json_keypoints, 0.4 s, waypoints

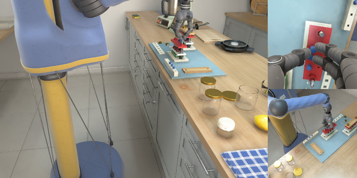R 719 -52 1085, 0 -1 -100, -98 20 -1, 4, tips 0 -14 176, 15 14 178, -15 11 177. Base. Camera -206 -1273 1518, 37 79 -48, 91 -42 0
{"arm": {"points": [718.9, -50.9, 1205.1, 731.4, -54.6, 1085.2, 707.4, -49.7, 1085.1], "thumb": [0.0, -14.4, 176.3], "index": [15.2, 14.0, 178.1], "middle": [-15.2, 11.1, 176.5]}, "base": [0.0, 0.0, 0.000]}

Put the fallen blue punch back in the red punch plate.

{"arm": {"points": [720.7, -51.8, 1189.1, 731.0, -55.0, 1069.2, 711.4, -51.0, 1069.1], "thumb": [0.0, -11.5, 174.9], "index": [15.2, 11.0, 176.7], "middle": [-15.2, 11.2, 177.0]}}
